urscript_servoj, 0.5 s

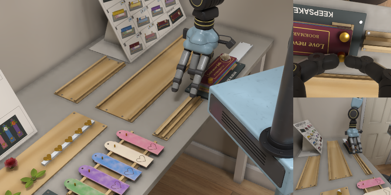R joints -4 29 6 138 -3 14 -115, 473 74 49, -2 3 -100, -59 80 4, 8, tips 0 -17 158, 30 117 163, 0 14 160, -30 117 163. Torso joints 516. Camera -551 719 853, 73 -33 -60, -41 -91 -1
servoj([-0.0621, 0.5137, 0.0996, 2.4093, -0.0500, 0.2408, -2.0104])
rq_move(242)
set_thumb([0.000, -0.017, 0.158])
set_index([0.030, 0.117, 0.163])
set_middle([0.000, 0.014, 0.160])
set_ring([-0.030, 0.117, 0.163])
set_torso([0.516])

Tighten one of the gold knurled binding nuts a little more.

servoj([-0.1797, 0.5068, -0.0321, 2.4228, 0.2610, 0.2111, -1.5043])
rq_move(255)
set_thumb([0.000, -0.005, 0.151])
set_index([0.030, 0.102, 0.173])
set_middle([0.000, -0.005, 0.149])
set_ring([-0.030, 0.102, 0.173])
